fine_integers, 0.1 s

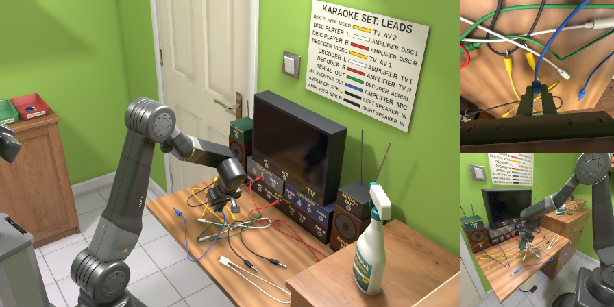R 574 39 856, 17 44 -88, -93 37 0, 13. Base. Camera -393 -850 1822, 66 57 -49, 65 -76 -1
57355,3881,85574,-15238,22457,3822,1269,0,0,0

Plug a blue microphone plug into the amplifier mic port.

57904,3911,85502,-14582,22731,3682,0,0,-1,0
